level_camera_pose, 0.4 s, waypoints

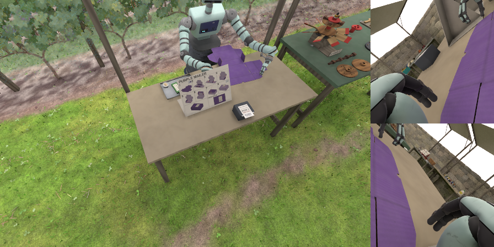R 287 1154 1120, 34 92 -17, 83 -38 -41, 47, tips 13 9 104, 18 69 105, 3 69 105. L 655 1154 1242, -18 93 -33, 43 37 82, 47, tips 13 -9 105, 17 -69 106, 3 -69 105. Base. Camera 1964, -3 85 53, 100 3 0
R572789530534592483583462459047t500500500i500500500m500500500 L664788560482593467543537582047t500500500i500500500m500500500 B500500500

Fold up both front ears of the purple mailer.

R573792531534593483583462459047 L662792560482593467543538582047m500501500
